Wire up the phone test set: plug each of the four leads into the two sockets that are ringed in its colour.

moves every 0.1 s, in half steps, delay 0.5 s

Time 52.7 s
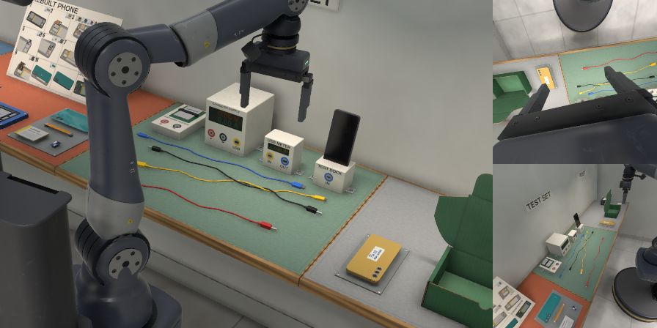C531 R527632530500600500409500540110e458591484

hold
B501504500
B505513500
B510525500
B515537500
B518547500
B520553501
B521556501
B521555500
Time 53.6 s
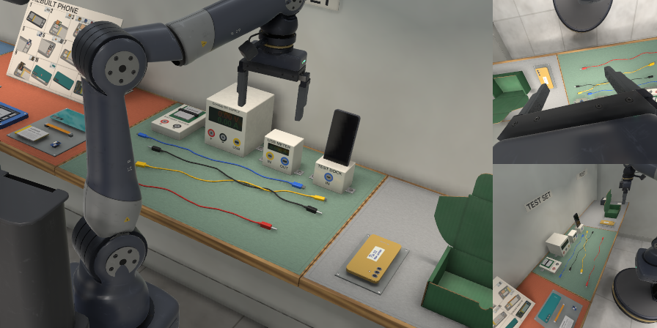C531 R525632533499600500409500540110e456591486

B520552500
B518547500
B515539500
B511528500
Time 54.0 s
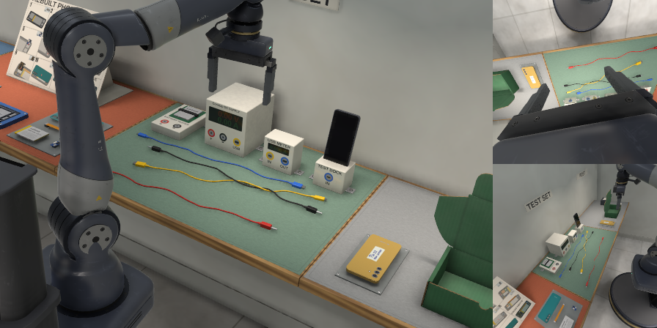C531 R505632552500600500408500540110e437591506

B506516501
R504500496
hold
hold
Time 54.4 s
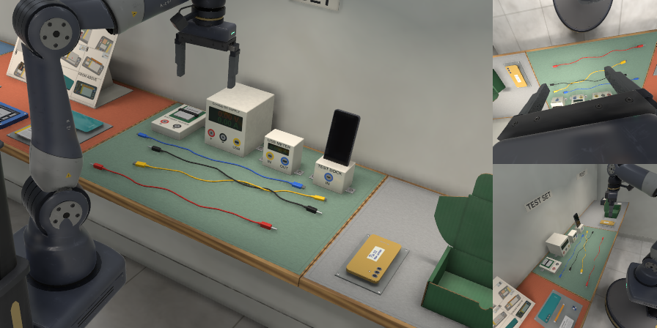C531 R489632568500600499408500540110e421591521

hold
hold
hold
hold
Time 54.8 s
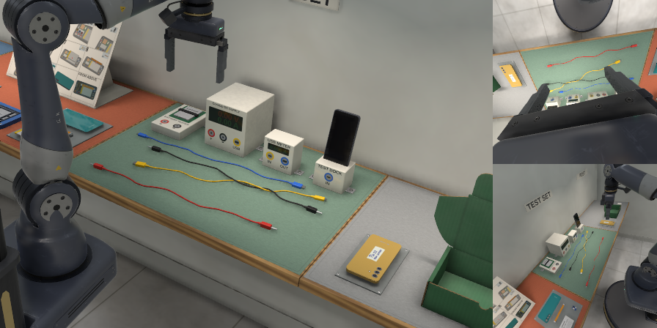C531 R487632570500600500408500540110e418591524

R488518516501492501497
R476538533506482502490
R469550544510474504500
R465556552512470505494
R465556552510466506500
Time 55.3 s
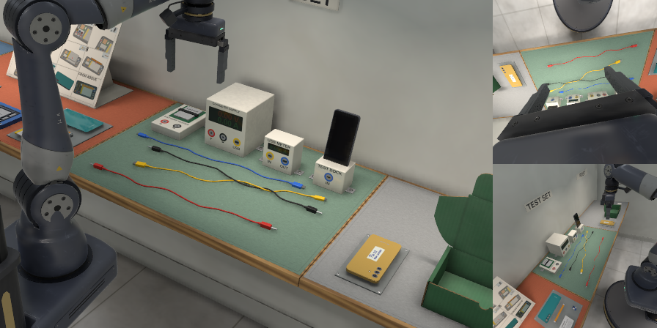C531 R486632570500600500408500540110e418591524

R467554549512464505494
R469550544512466505500
R469548544512466505494
R471544541512466505500
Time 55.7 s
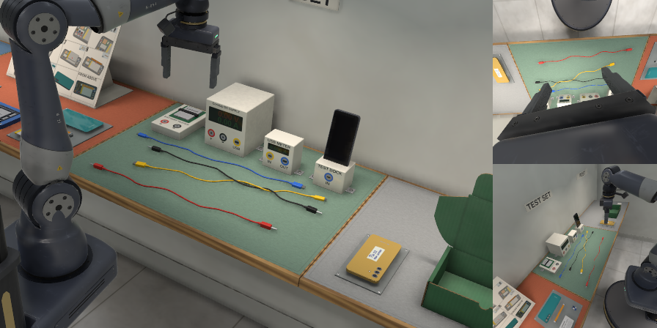C531 R482639577498600504404497529100e416591523

R473544540512466505494
R473544540512466505500
R474542538510466506494
R472540537512466508500
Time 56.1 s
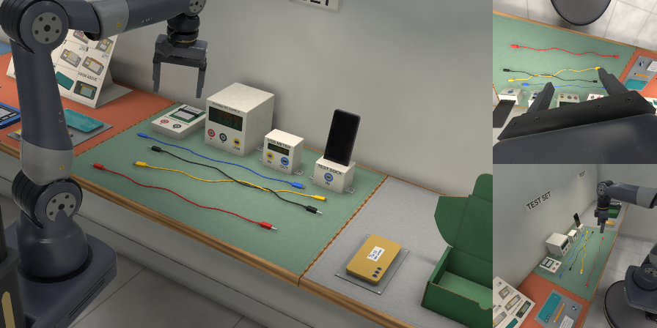C531 R474652588492599510400492502088e417591524

R472542537513466506494
R474542538513466503500
R474542538512466505494
R474542538510466506500
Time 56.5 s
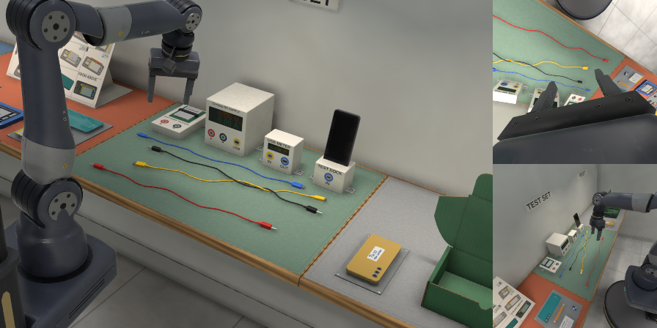C531 R467663598484597516405489472071e420591528

R473542540512466505494
R473542540512468505500
R470546540512466505494
R474550538512466505500
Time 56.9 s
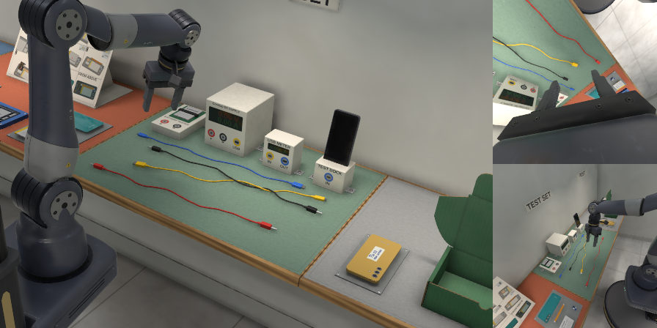C531 R461672607475595519416488447059e425592534

R474554538512466505494
R477562535512466505500
R478568531512466505495
R483574525512470505500
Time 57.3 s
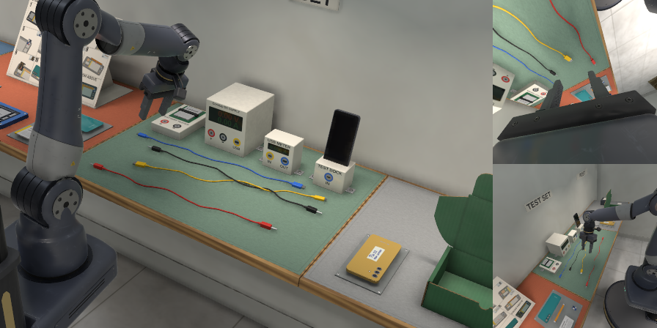C531 R456681615467592519431490428052e428594541

R488578516509472505500
R493564507507480504500
R497544503504490501500
R500522497
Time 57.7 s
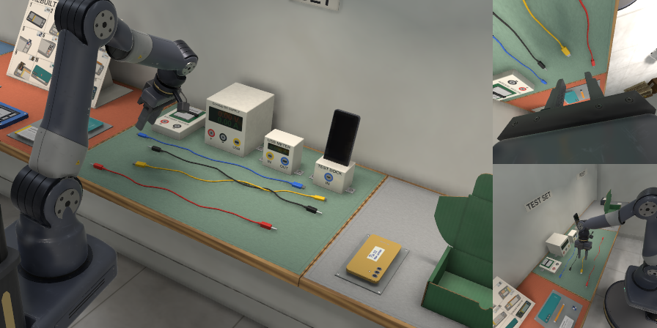C531 R449696624457589516456495411036e436600555

R500506497
hold
hold
hold
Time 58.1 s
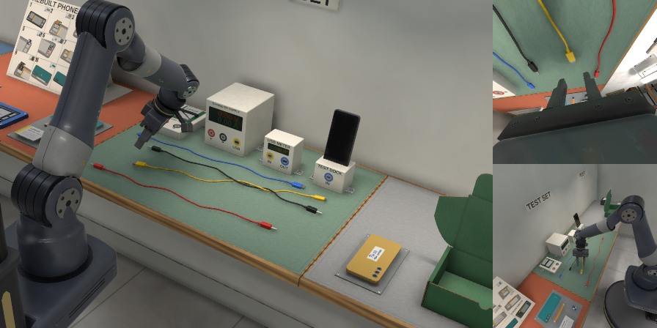C531 R447711628452587513473500404035e441606565

hold
hold
R501498499
hold
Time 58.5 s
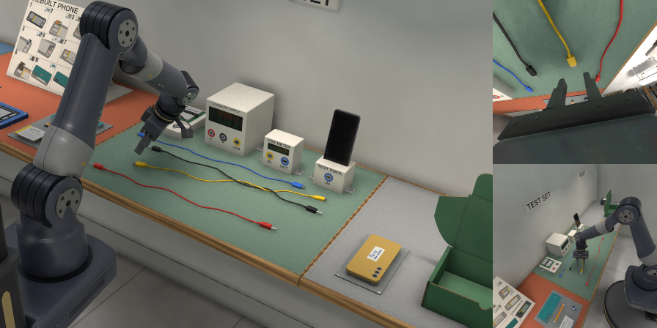C531 R447713628452587513473500404035e441606565

R500498497
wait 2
R501518499
R500538497501498501500
R499544499
R500540500
R499532499
R500524497
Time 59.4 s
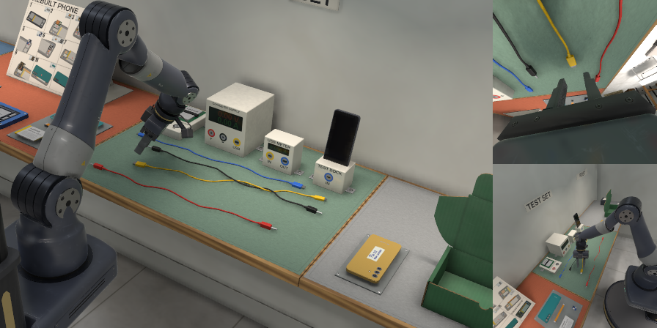C531 R447713627452587513473500404035e442607566

R500512497
hold
hold
R499500499500500500465
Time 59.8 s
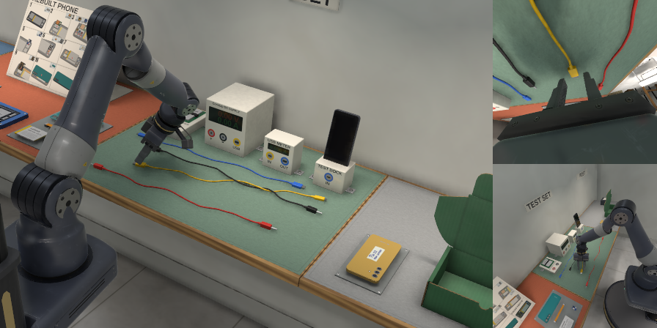C531 R447723627451586513474500403035e445611570

hold
R501498499
R501498499
hold
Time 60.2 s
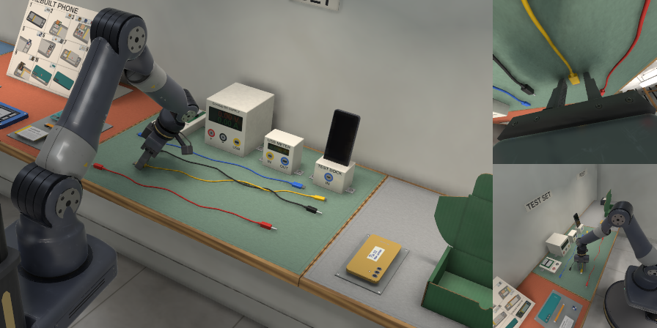C531 R447725627451586513474500403035e445611571

hold
hold
hold
R500472497500504500500
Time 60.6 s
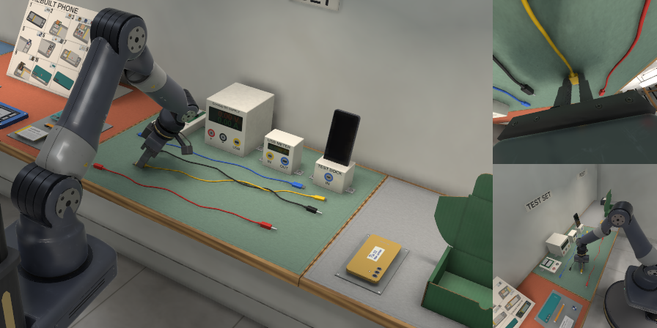C531 R447725627451586513474500403016e445611571

R500446497500510500500
R505438497501520499500
R511440499500530500500
R519448503500536500500
R523458507500536500500
R528470511501536501500
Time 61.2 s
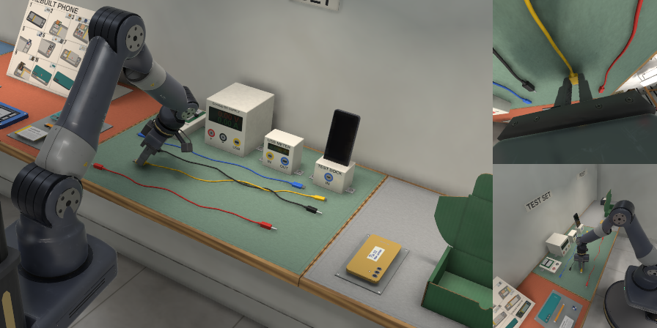C531 R447721627452586514472500404015e444610570

R532478512501536501500
R533486514500536500500
R533492514500536500500
R531496514500536500500
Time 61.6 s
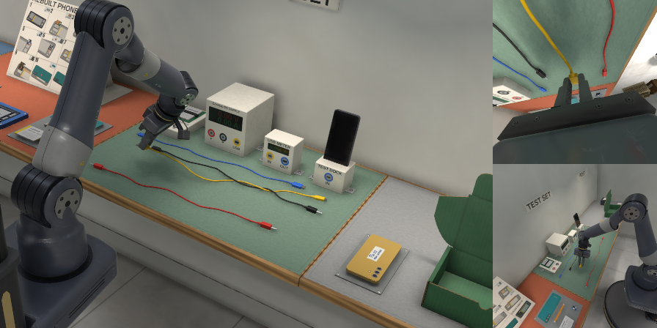C531 R450709628457587525450500413015e440603560

R531498514500536500500
R531498514500536500500
R528498514500536500500
R528498514501536499500
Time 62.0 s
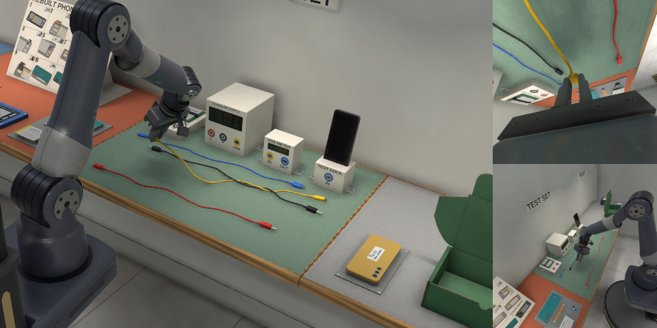C531 R458705631466586537426500433015e439601556

R528498514501536499500
R528496517500536500500
R528496517500536500500
R529498518500536500500
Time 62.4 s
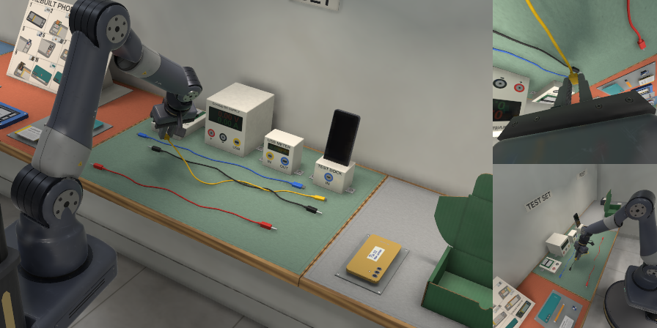C531 R464705635477586545410500455015e439600555

R528498517500536500500
R531498517500536500500
R531498517500536500500
R534498516500536500500
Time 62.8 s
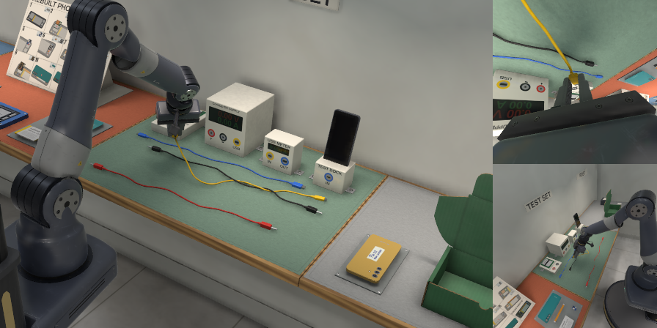C531 R471704638491586550402500482015e438600555

R536498516501536499500
R539500513501536499500
R542500510500536500500
R547502507500536500500
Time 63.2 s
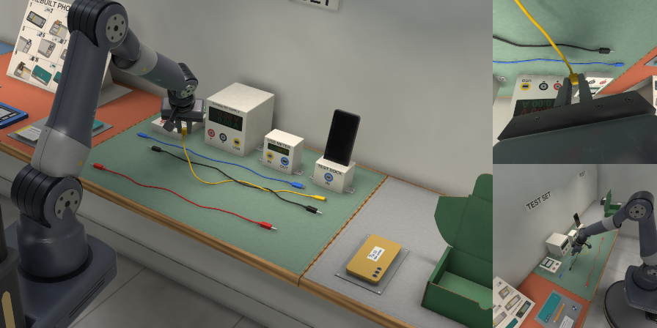C531 R477704642503586550400500506015e438601556

R551502505500534500500
R550502501500526500500
R541502496500514500500
R522502496500506500500
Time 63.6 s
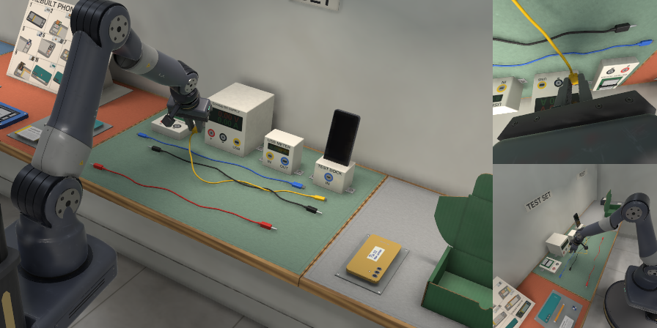C531 R486705646519586547407501536015e439603560

hold
hold
hold
hold
